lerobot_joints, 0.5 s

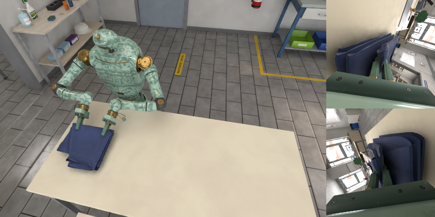R joints 76 31 -75 117 38 -103 19, 622 -99 85, 89 2 -45, -45 0 -89, 11. L joints 74 34 -73 117 34 -87 9, 628 88 80, 87 -17 -46, 46 -2 89, 8. Torso joints 195. Base. Camera 1216 640 1106, -64 -17 -75, -22 97 -3
{"right_j1.pos": 76.2, "right_j2.pos": 31.4, "right_j3.pos": -75.4, "right_j4.pos": 117.4, "right_j5.pos": 37.8, "right_j6.pos": -103.0, "right_j7.pos": 19.4, "right_grip.pos": 10, "left_j1.pos": 74.1, "left_j2.pos": 34.5, "left_j3.pos": -72.9, "left_j4.pos": 116.7, "left_j5.pos": 34.1, "left_j6.pos": -86.9, "left_j7.pos": 8.5, "left_grip.pos": 8, "t1.pos": 195.3, "forward.pos": 0.0, "left.pos": 0.0, "turn_left.pos": 0.0}

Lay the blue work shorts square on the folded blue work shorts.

{"right_j1.pos": 73.0, "right_j2.pos": 31.9, "right_j3.pos": -76.4, "right_j4.pos": 120.6, "right_j5.pos": 35.6, "right_j6.pos": -105.7, "right_j7.pos": 22.0, "right_grip.pos": 5, "left_j1.pos": 70.8, "left_j2.pos": 35.6, "left_j3.pos": -73.7, "left_j4.pos": 120.2, "left_j5.pos": 31.2, "left_j6.pos": -88.7, "left_j7.pos": 10.8, "left_grip.pos": 5, "t1.pos": 195.3, "forward.pos": 0.1, "left.pos": -0.2, "turn_left.pos": 0.0}
